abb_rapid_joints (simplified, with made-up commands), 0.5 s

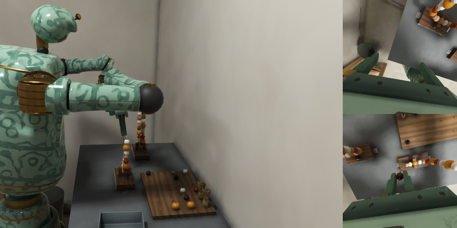R joints 98 13 -88 118 120 -117 151, 380 1 189, 15 -1 -99, -12 -99 0, 19. L joints 81 80 -63 133 135 -121 95, 360 333 214, 0 -1 -100, 1 -100 1, 110. Torso joints 275. Base. Camera 123 -1173 583, 35 90 -25, 94 -35 6
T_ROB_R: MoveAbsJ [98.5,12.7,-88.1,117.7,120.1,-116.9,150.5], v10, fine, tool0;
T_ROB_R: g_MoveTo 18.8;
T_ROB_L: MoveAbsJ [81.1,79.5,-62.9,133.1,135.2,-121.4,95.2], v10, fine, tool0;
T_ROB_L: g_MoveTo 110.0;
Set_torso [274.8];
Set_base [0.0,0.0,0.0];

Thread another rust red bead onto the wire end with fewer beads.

T_ROB_R: MoveAbsJ [94.3,12.8,-89.2,117.5,115.8,-117.2,150.7], v50, fine, tool0;
T_ROB_R: g_MoveTo 31.8;
T_ROB_L: MoveAbsJ [80.7,79.5,-63.0,133.1,134.6,-121.1,94.9], v10, fine, tool0;
Set_torso [276.8];
Set_base [0.0,0.1,0.0];
